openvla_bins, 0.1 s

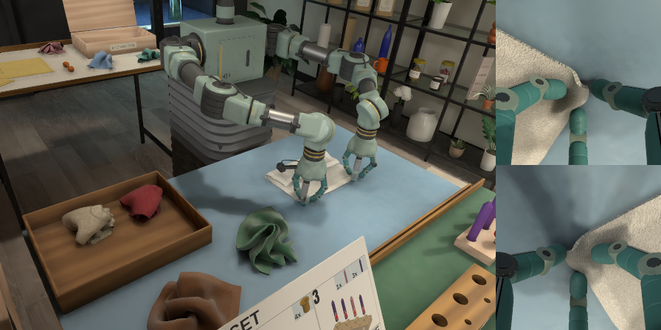R 175 100 1147, -6 83 55, 38 -49 78, 27, tips 0 -21 145, 19 11 145, -18 10 145. L 358 33 1271, -6 84 54, 99 -2 14, 27, tips 0 22 145, 19 -11 144, -18 -11 144. Base. Camera 712, 6 -84 -54

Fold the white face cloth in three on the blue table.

128 128 128 128 128 128 0 128 130 127 127 127 127 129 127 127 128 128 128 128 128 128 0 128 126 127 127 129 127 129 129 128 128 128 128
